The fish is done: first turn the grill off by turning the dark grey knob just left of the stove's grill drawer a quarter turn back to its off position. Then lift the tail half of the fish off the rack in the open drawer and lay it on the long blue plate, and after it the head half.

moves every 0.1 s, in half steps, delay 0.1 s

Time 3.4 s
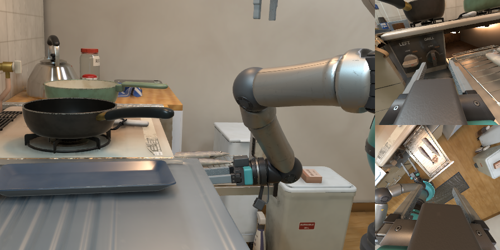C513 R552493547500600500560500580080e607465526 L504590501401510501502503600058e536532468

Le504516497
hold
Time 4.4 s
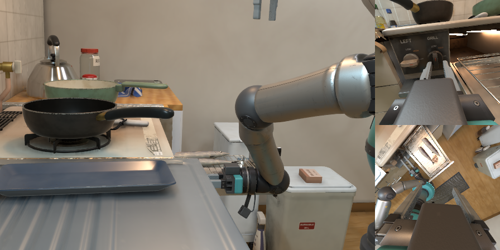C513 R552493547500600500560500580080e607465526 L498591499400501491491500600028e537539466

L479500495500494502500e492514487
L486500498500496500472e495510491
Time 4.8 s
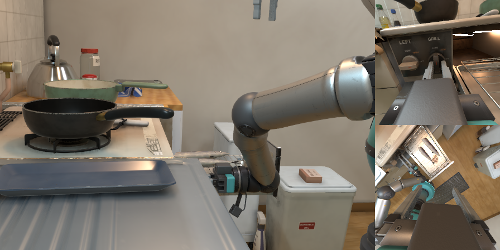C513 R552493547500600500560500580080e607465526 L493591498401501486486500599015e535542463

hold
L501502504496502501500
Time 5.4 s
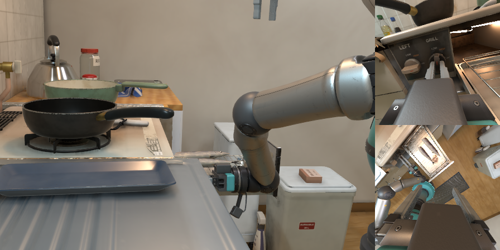C513 R552493547500600500560500580080e607465526 L493591498401500485485514598011e536542464

L499502504413504487500e498502498
L499502506407504486500e500498500
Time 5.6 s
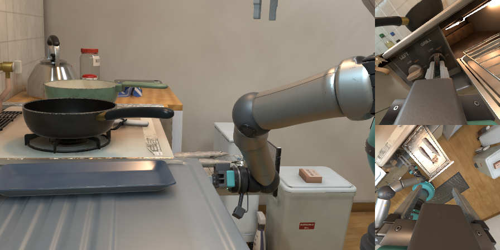C513 R552493547500600500560500580080e607465526 L493591497401500485487548587011e536542463

L499502506404504484500e498498500
L499504508407504486500e500500500
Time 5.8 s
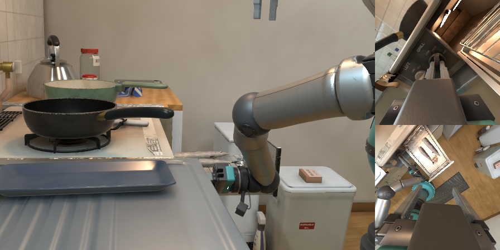C513 R552493547500600500560500580080e607465526 L493591497401500485490576565011e536542463

L499504508415502487500e502498502
L499504508425502487500e502500502
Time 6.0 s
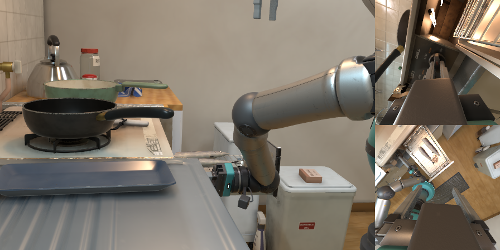C513 R552493547500600501560500580080e607465526 L493590497401500485494593536011e535542463

L499506508442502491500e505500503
L499506508460502492500e502498502
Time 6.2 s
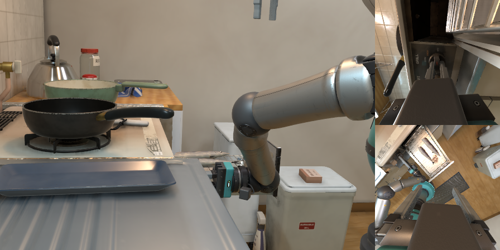C513 R552493547500600501560500580080e607465526 L493590497401499485498599511011e535542463

L499506508479502495500e502500502
Le505500503
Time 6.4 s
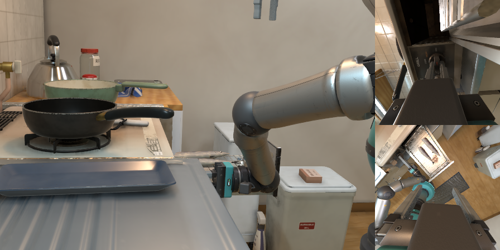C513 R552493547500600501560500580080e607465526 L493590497401499485499600501011e535542464

hold
hold
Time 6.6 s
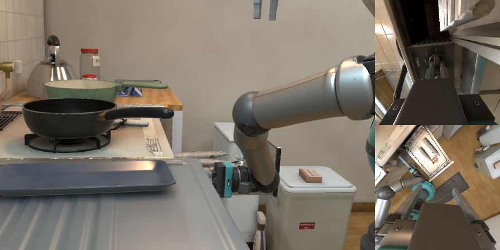C513 R552493547500600501560500580080e607465526 L493590497401499484499600500011e536542464

L498502502500500500500
hold
hold
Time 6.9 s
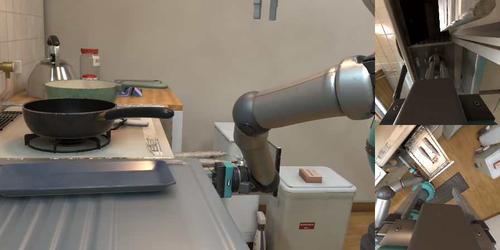C513 R552493547500600500560500580080e607465526 L493590497401499484499600500011e536542464

hold
L500500500500500500500
hold
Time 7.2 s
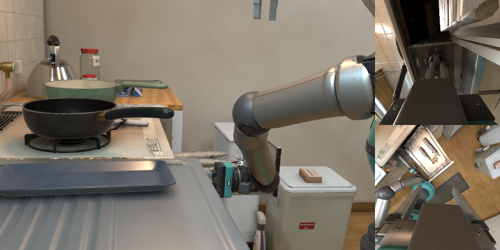C513 R552493547500600500560500580080e607465526 L493590497401499484499600501011e536542464

hold
hold
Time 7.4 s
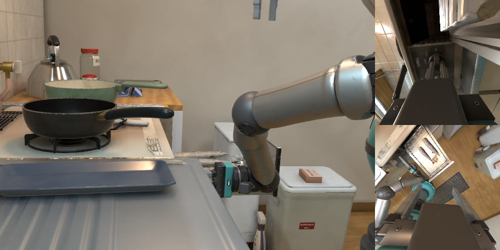C513 R552493547500600500560500580080e607465526 L493590497401499484499600501011e536542464

L500500500500500500520
hold
hold
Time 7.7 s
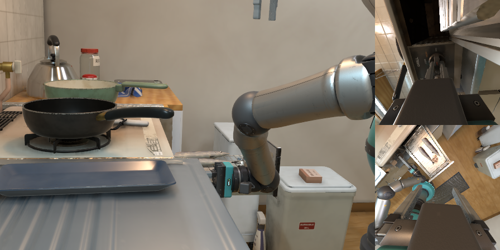C513 R552493547500600500560500580080e607465526 L493590497401499484499600501011e536542464

hold
hold
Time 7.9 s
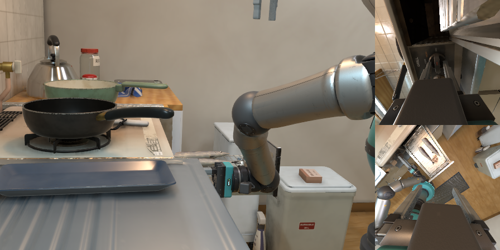C513 R552493547500600500560500580080e607465526 L493590497401499484499600501031e536542464

L503502504498502498500
L509506509493502497500
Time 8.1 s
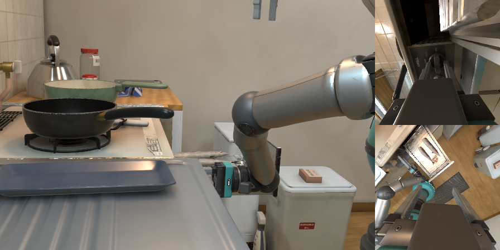C513 R552493547500600500560500580080e607465526 L493590497401499484499600501031e536542464

L518504509497502496500e512492512
L525500506505500493500e511480517
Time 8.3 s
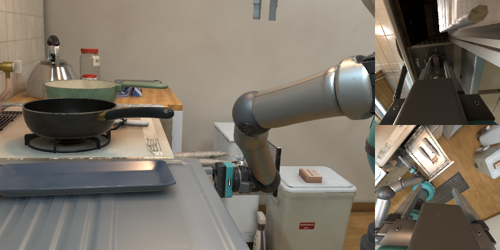C513 R552493547500600500560500580080e607465526 L494591498401500485500600499031e536542464

L525496502516498485500e495470509
L520492501527496478500e477464495
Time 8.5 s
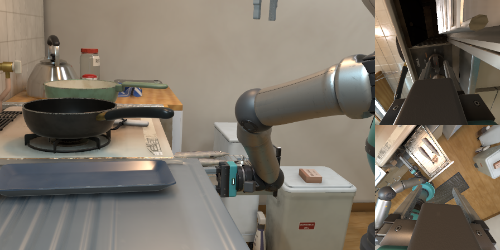C513 R552493547500600500560500580080e607465526 L497591499401503485503600500031e537540466

L513486504534492474500e467462485
L507484509540488470504e465460481
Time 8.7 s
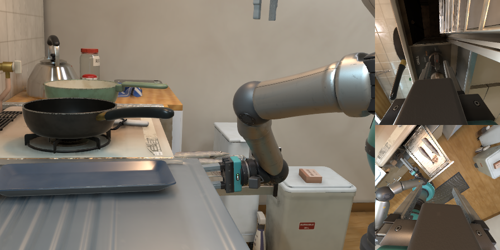C513 R552493547500600500560500580080e607465526 L499590499402512485511599510031e535536466

L506484515542484469500
L507484521544480469508
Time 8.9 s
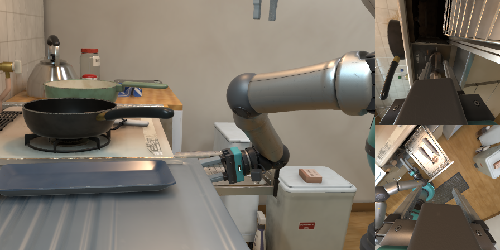C513 R552493547500600500560500580080e607465526 L500588500405525484521594525033e531531463

L509484529542478471500
L510482537542476473505e496466503
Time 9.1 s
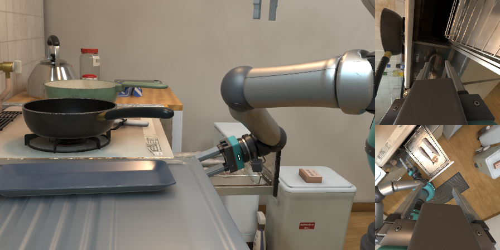C513 R552493547500600500560500580080e607465526 L501587502410539482529586542041e528529461

L515484544540474474500
L520484552538472474506
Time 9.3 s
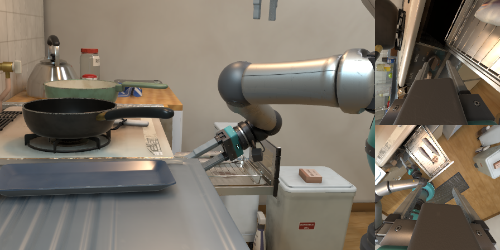C513 R552493547500600500560500580080e607465526 L502585505415549482532577554045e528525461

L521488555538470474500
L524486561539470476503
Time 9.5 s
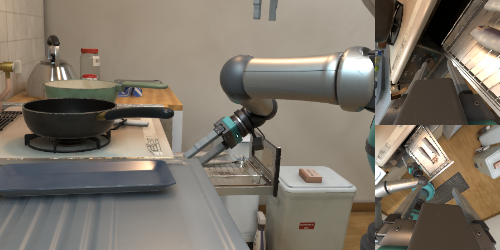C513 R552493547500600500560500580080e607465526 L504583510422560482533564569050e529524462

L528488564539470476500
L528490564539470476500
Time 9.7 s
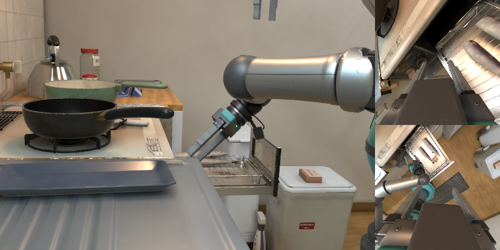C513 R552493547500600500560500580080e607465526 L506582517430570483530550581055e531524464

L528490564537470476500
L527490567539470476500
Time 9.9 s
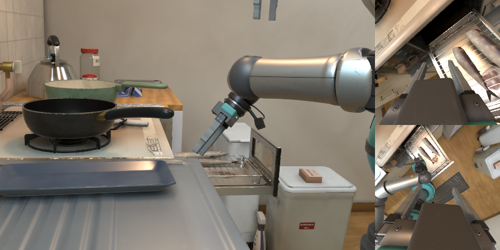C513 R552493547500600500560500580080e607465526 L509580524439578486523535591055e534524467

L526494563537472476500e525492520
L523496555533474477500e520488513
